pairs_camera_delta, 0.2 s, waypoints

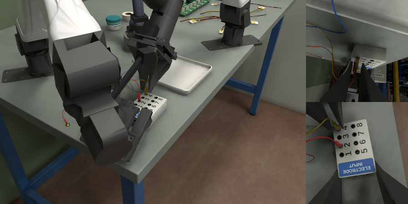R -35 31 586, 27 39 88, 87 29 -39, 60. L -12 -35 635, -35 94 -6, 87 30 -39, 17. Camera 1245, 1 -80 -60

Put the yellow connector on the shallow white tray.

R: position x=+0 y=+0 z=+0 rotation rx=+0.1 ry=+0.1 rz=+0.0 grip=-10 | L: position x=+0 y=+0 z=+0 rotation rx=+0.1 ry=-0.1 rz=+0.2 grip=-17
